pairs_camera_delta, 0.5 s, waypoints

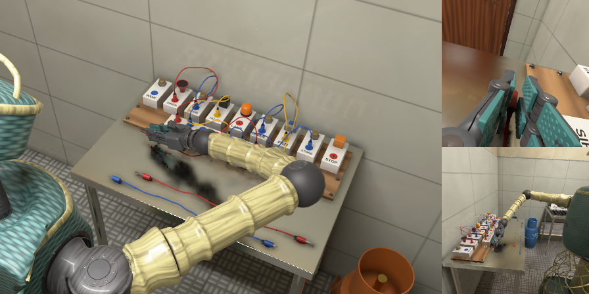R -233 -50 1827, -82 -15 56, 52 -61 60, 13. Base. Camera 2198, 4 -69 -72

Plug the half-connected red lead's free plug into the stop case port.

position x=+47 y=-57 z=-96 rotation rx=+1.5 ry=+3.0 rz=-11.9 grip=-13 | base forward=+0 left=+0 turn_left=+0.0
